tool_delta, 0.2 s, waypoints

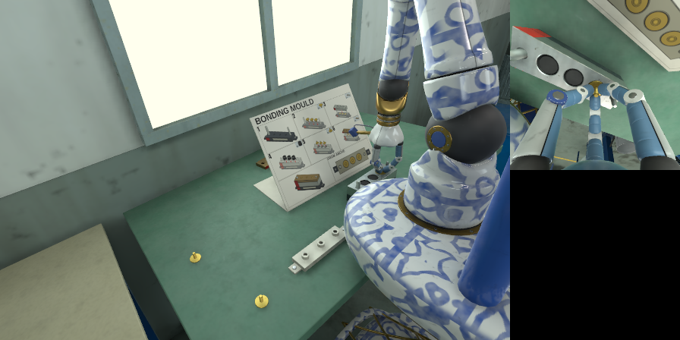R 334 484 727, 0 100 -1, 80 1 60, 7, tips 0 -11 146, 12 7 146, -9 5 146. Base. Camera 1375, -6 52 85, 99 12 0

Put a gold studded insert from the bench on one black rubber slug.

R500500500500500500510t500494500i505503500m494503500 B500500500
